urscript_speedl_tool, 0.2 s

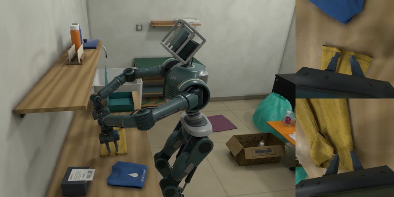R -290 827 1353, 25 97 3, -96 25 -13, 35. L -202 836 1089, 17 99 2, -98 17 -13, 35. Base. Camera 866, 0 42 91, 100 0 0

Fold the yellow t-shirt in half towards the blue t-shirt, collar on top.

speedl(in_tool([-0.001, 0.026, -0.008, -0.19, 0.00, 0.00]), a=5) # right
rq_move(174) # right
speedl(in_tool([0.002, 0.030, -0.010, -0.11, 0.00, 0.00]), a=5) # left
rq_move(175) # left
set_base([0.000, 0.000, 0.00])
